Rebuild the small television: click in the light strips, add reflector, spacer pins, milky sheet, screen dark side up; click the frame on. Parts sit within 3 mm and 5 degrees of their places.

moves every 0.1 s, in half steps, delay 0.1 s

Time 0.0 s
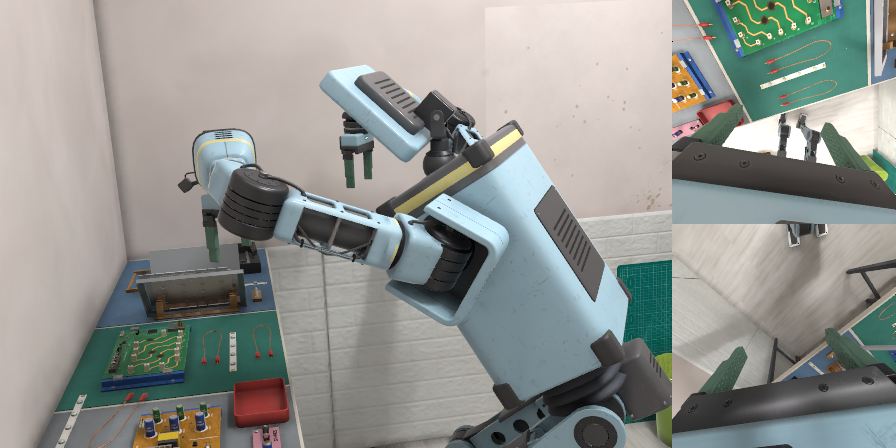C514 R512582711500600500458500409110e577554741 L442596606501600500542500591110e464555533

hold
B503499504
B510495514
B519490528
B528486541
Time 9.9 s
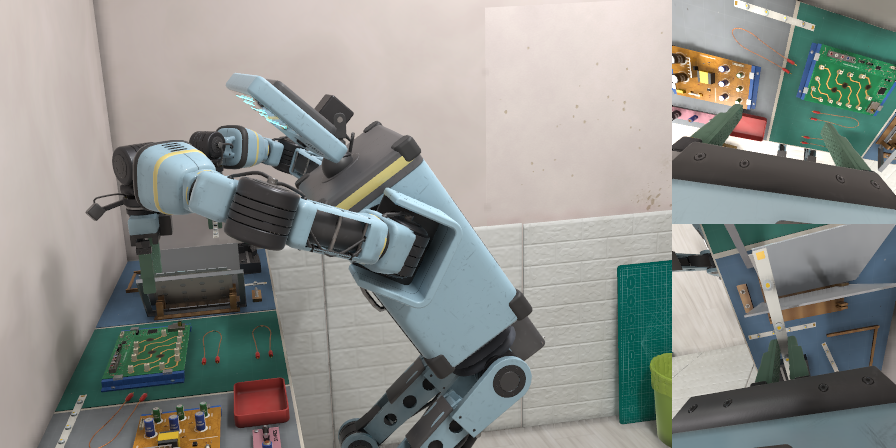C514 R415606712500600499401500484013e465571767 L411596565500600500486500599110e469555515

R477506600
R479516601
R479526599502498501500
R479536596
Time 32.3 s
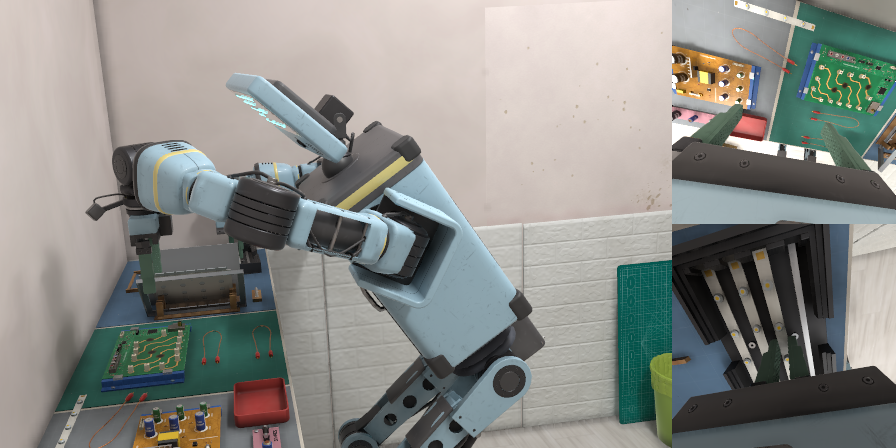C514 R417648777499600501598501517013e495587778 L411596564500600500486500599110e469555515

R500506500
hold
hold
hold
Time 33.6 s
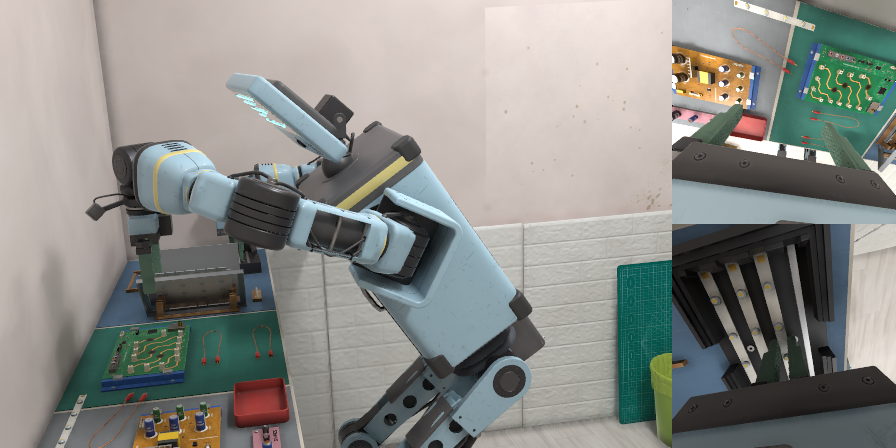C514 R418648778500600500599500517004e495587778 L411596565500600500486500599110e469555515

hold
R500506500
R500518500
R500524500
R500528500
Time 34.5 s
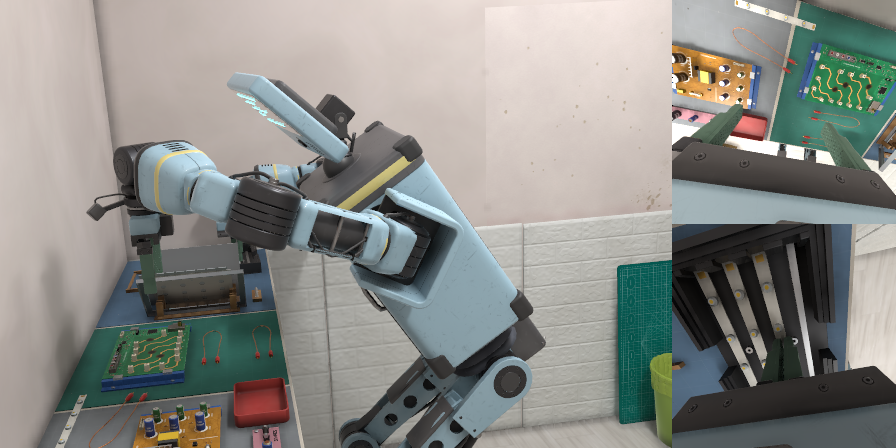C514 R418650778500600501599500517003e494587778 L412596564500600501486499599110e469555515

R500484500
R498450499
R501418498
R501408498
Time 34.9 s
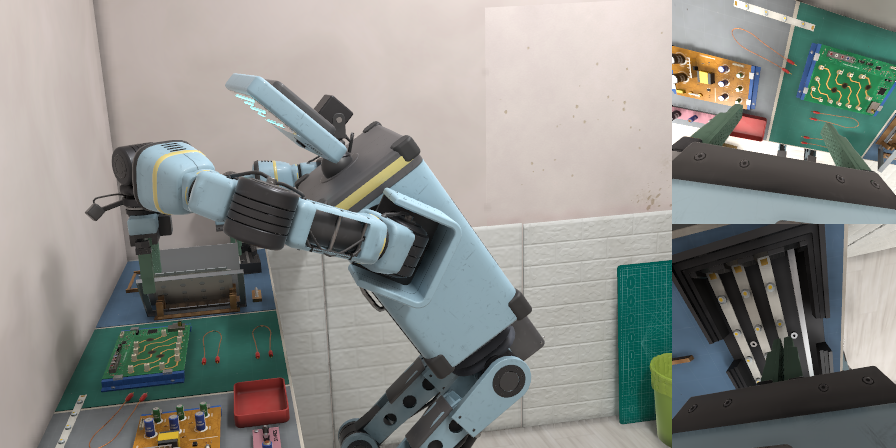C514 R418643778500600500598499517003e494586778 L411596565500600500486500599110e469555515

R499414502
R499434502
R500456500
R500478500
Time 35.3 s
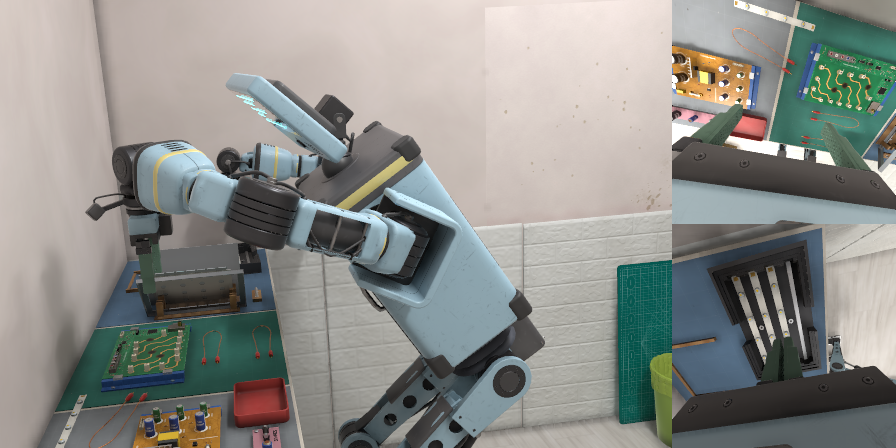C514 R418626778500600500598500517003e494585777 L411596565500600500486500599110e469555515

hold
hold
hold
B500501503
B500502513
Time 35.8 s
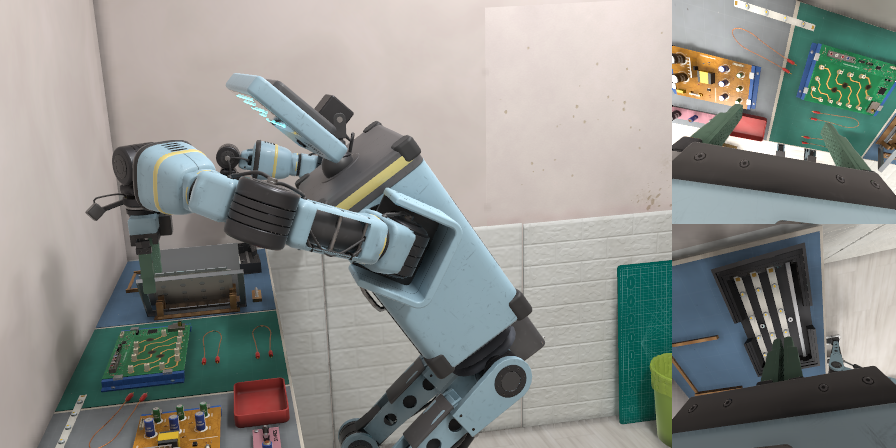C514 R418624778500600500598500517003e493585777 L411596564500600500486500599110e469555515

B501505528
R499500497 B502507542
B503509554
B503510563
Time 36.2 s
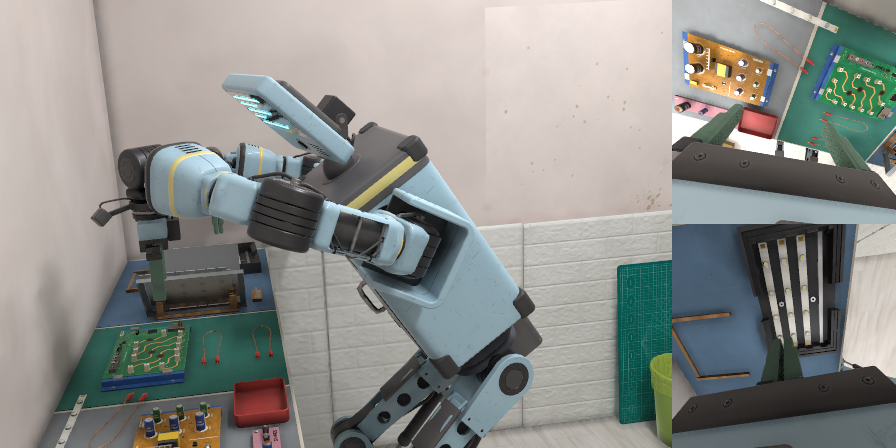C514 R404624763500600500596500527003e482585772 L419596551500600500477500597110e478555508

B503512568
B503512571
B503512571
B503511568
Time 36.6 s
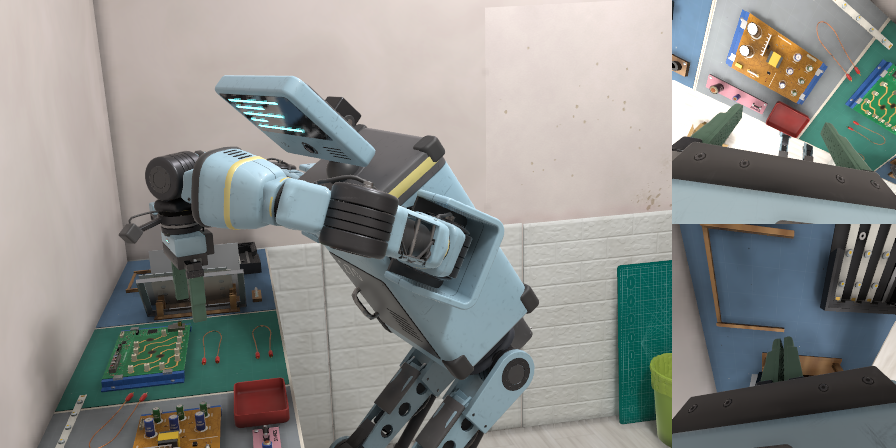C514 R380624728500600500589500546003e455585753 L439596523500600501457500590110e505555494

B503510561
B502509552
B502507540
B501504527
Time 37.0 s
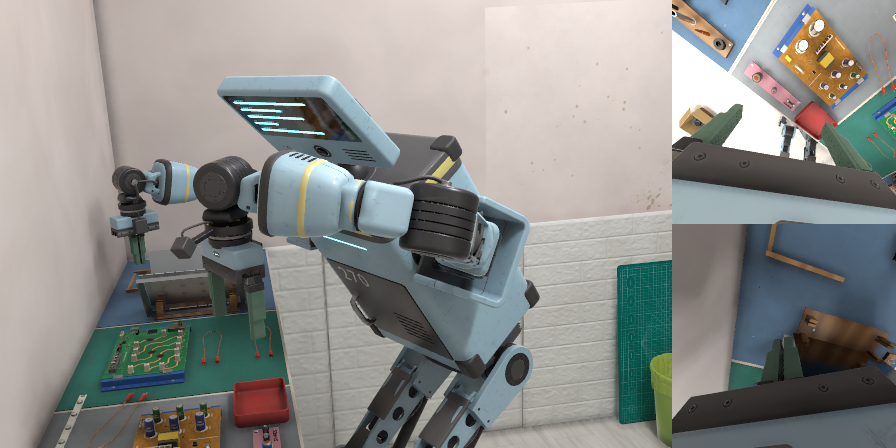C514 R365624694500600501579499561003e434585732 L460596503500600501442499581110e531555487

B501502512
hold
hold
hold
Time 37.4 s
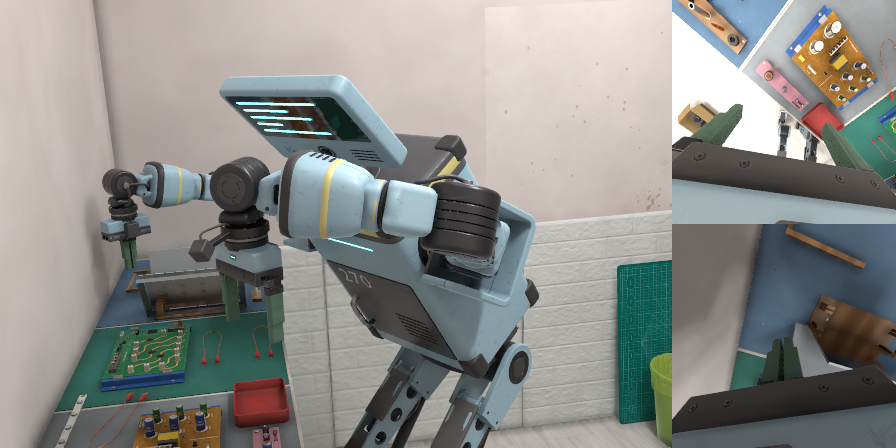C514 R363624688500600500577499564003e429585725 L464596500500600501439500579110e539555485

hold
R498492472497496505500
R494484442495490511500
R494476415493486514500
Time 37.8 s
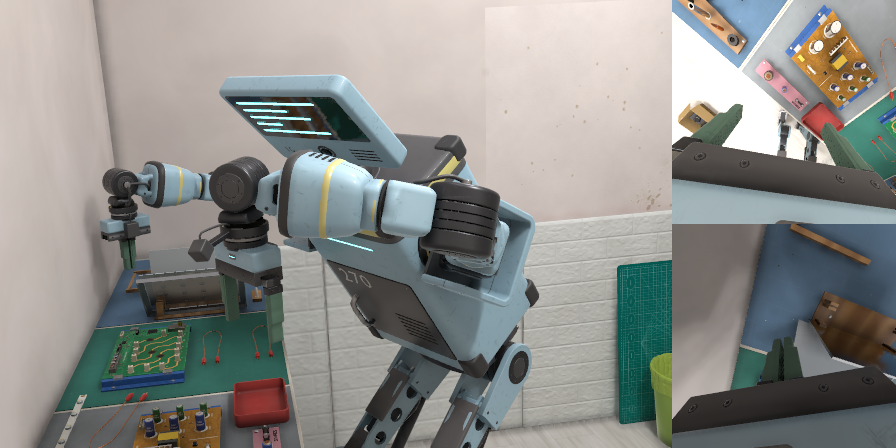C514 R363623684497600499575503566003e429585725 L464596500500600501439500579110e538555485

R496474403492484516505
R497476394491484518500
R500480394491484518508
R503486393492484516500
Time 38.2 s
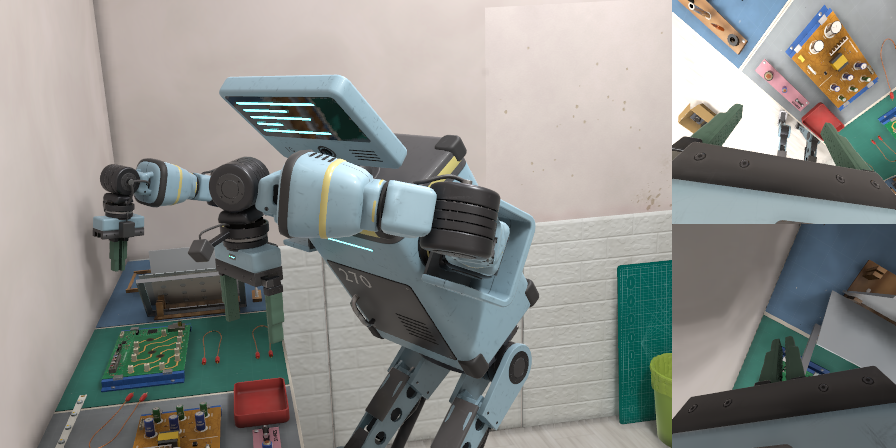C514 R362618663485599493566516573011e423584721 L464596500500600501439500579110e538555485

R503488393492484516507
R507492393494484517500
R509496393497484516507
R511498394497484516500e462494449
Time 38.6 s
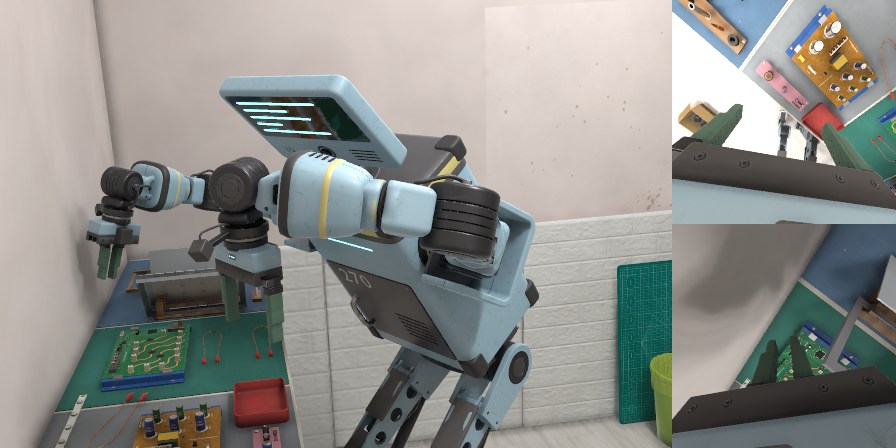C514 R363616639474596486554526580025e415584712 L464596500500600501439500579110e538555485

R513500393498484514507e462490444
R515504394498484513500
R517508395500482513507
R519510396503482512500
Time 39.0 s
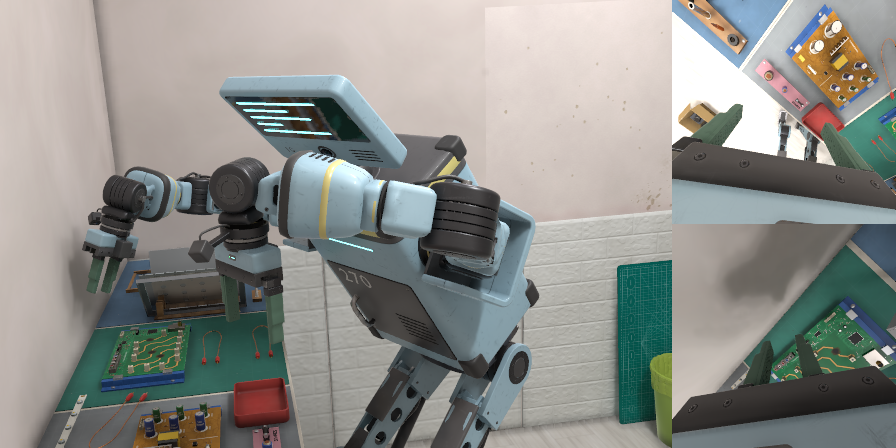C514 R365616615466592481540532586039e407583699 L464596500500600501439500579110e538555485

R520514397504484511508
R520516397505484509500e472494414
R521518399505484507508
R523520400508482506500
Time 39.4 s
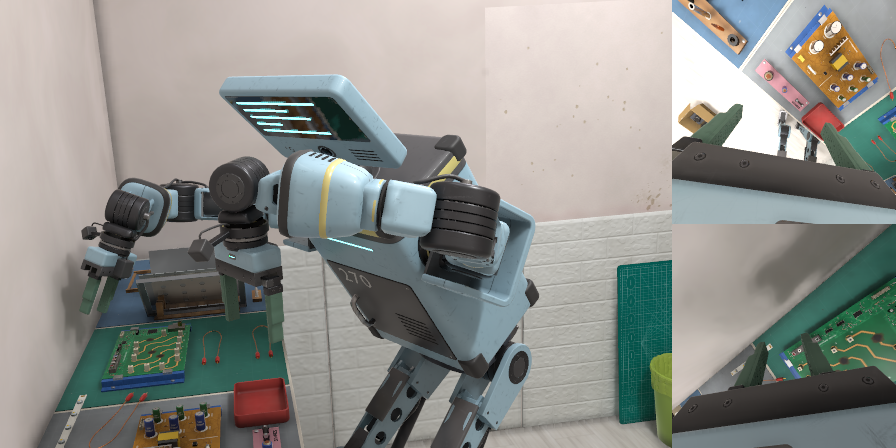C514 R370619592461590480526532591054e400583681 L464596500500600501439500579110e538555485

R525526401512482503509
R525528401515480501500
R526530404516478499507
R527534406518478495500
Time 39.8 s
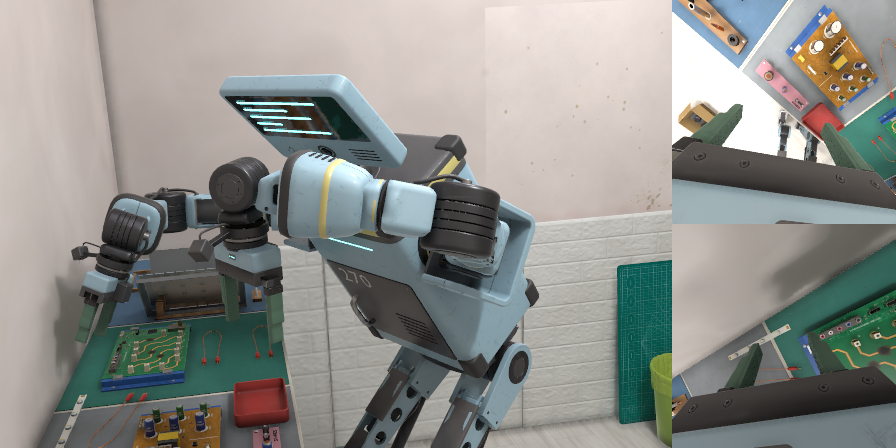C514 R375625570463591484512522597071e397583659 L464596500500600501439500579110e538555485

R527538411521476492500
R524538421523474489500
R521536433521476488500
R514532451515482492500
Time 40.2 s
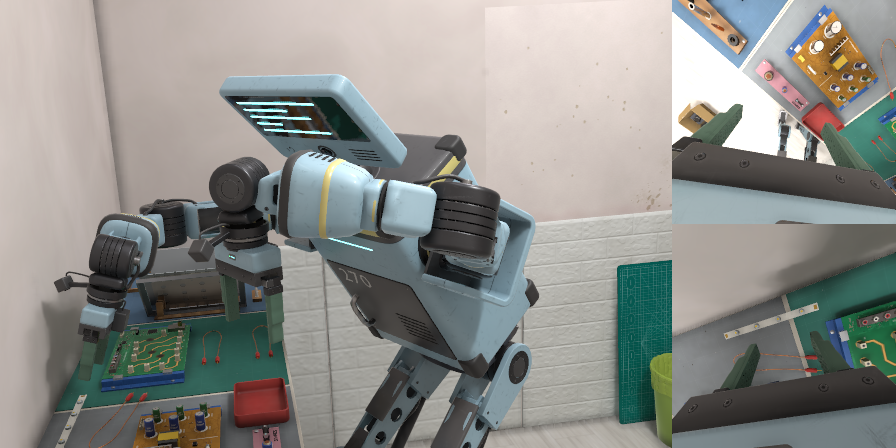C514 R380633552472596493495506600071e401585635 L464596500500600501439500579110e538555485

R509526467509490495500
R503514484504496497500
hold
R500500500
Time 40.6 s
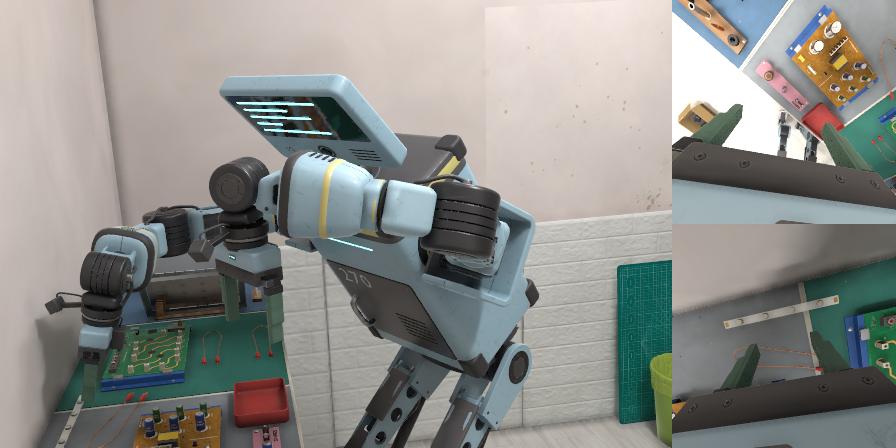C514 R382637546476597497488500599071e405587623 L464596500500600501439500579110e538555485

hold
hold
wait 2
R490506497498500508500
R480516495497500516500
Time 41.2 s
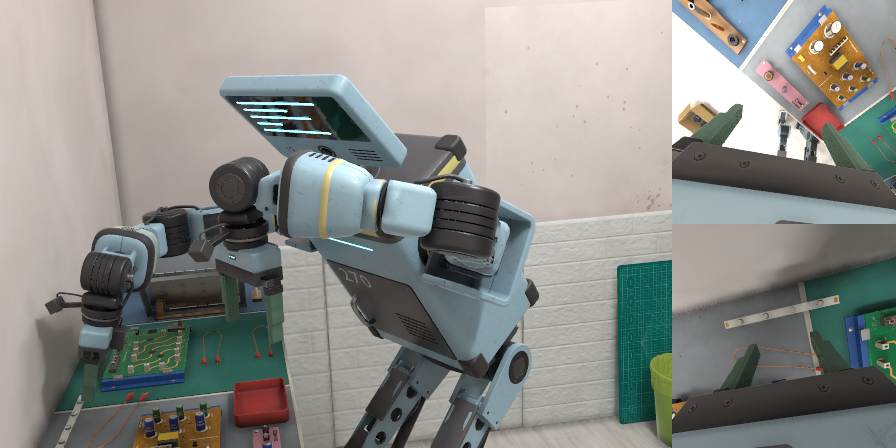C514 R382638545475597497488500599071e405587624 L464596500500600501439500579110e538555485

R474522494496500522500e498500504
R469524494497500525500
R471522495498500523500
R479522497499500517500
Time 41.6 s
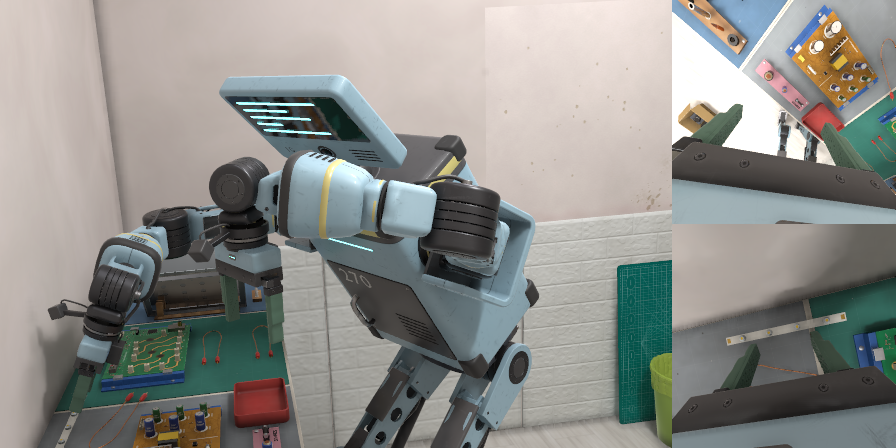C514 R376642544459591495488500599071e405588624 L464596500500600501439500579110e538555485

R484522497
R486522498498500504500
R487522498499500502500
R489520499
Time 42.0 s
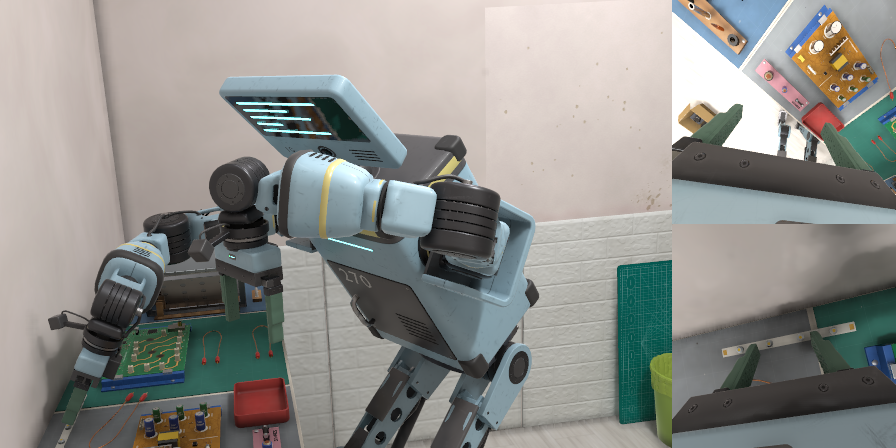C514 R372647544453588494488500599071e405590623 L464596500500600501439500579110e538555485

R491516500
R494512499
hold
hold
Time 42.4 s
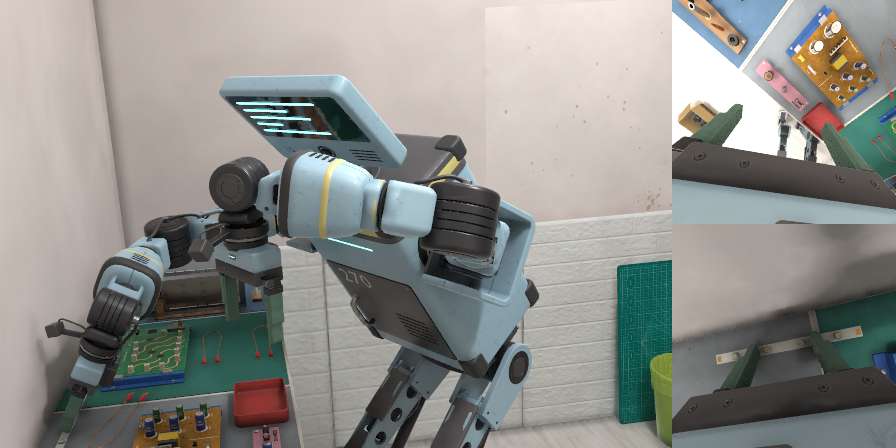C514 R371650544453588494488500599071e406592623 L464596500500600501439500579110e538555485

R500502500500500500483
hold
hold
hold
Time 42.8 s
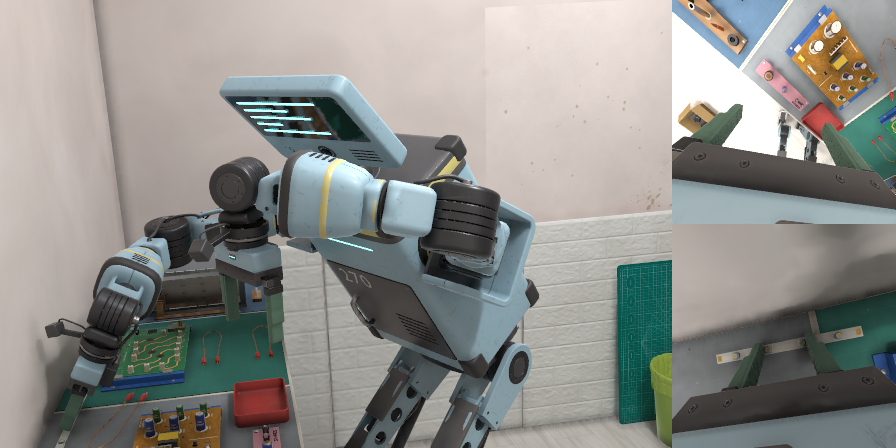C514 R371650544453588495488500599058e406592623 L464596500500600501439500579110e538555485

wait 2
R511476501
R521448503498500499500
R524422509489504499500
R524414516479510501500
R517418526469514501500
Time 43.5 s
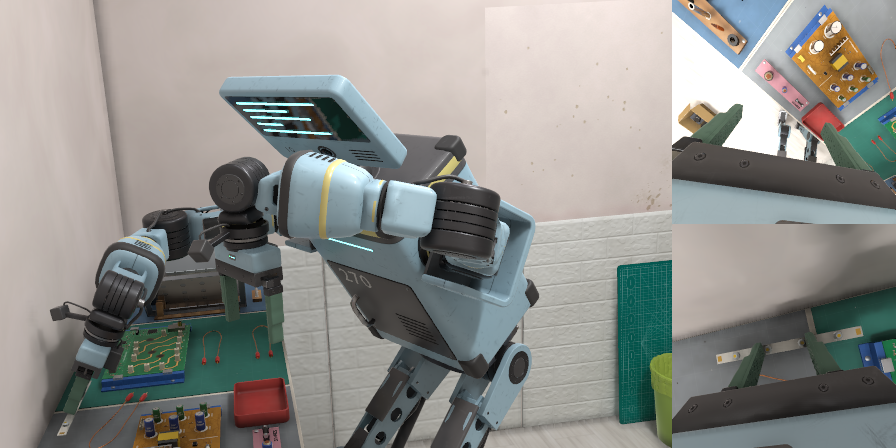C514 R374640544453588492489504599058e404587626 L464596500500600501439500579110e538555485

R509430533460518501500
R507438541456520499500
R509442546456518495500e481492595
R511446556460518492500
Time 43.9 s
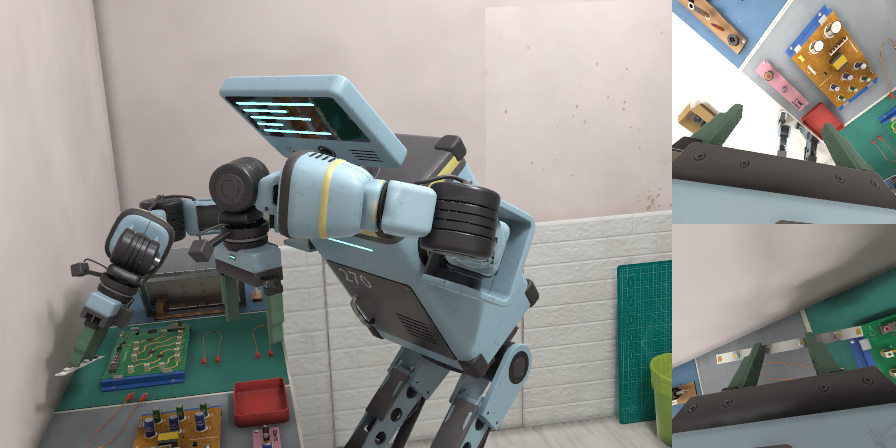C514 R377624551450582474502531595058e398584643 L464596500500600501439500579110e538555485

R512450563460516490500
R517454572460516486500
R518456584462516482500
R520462589467516480500
